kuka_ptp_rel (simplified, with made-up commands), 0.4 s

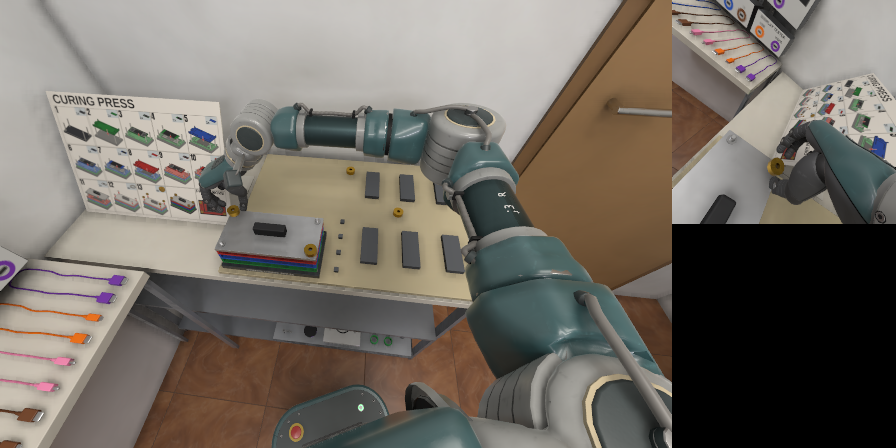R joints 85 25 -90 88 89 -51 -6, 563 90 119, 0 0 -100, 37 93 0, 35, tips 15 21 125, 24 71 126, 6 71 126, -10 42 58, -22 41 53. Torso joints 608. Base. Head -17 53. Camera 125 -24 571, 57 -17 -80, -29 -96 0

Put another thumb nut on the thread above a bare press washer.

PTP_REL {A1 0.16, A2 -0.03, A3 0.16, A4 -0.02, A5 0.14, A6 -0.23, A7 0.01}
GRIP(36.4)
SET_thumb({thumb_x -0.5, thumb_y 1.2, thumb_z 0.0})
SET_ring({ring_x 0.2, ring_y -0.8, ring_z 5.1})
SET_little({little_x 0.2, little_y -1.1, little_z 4.4})
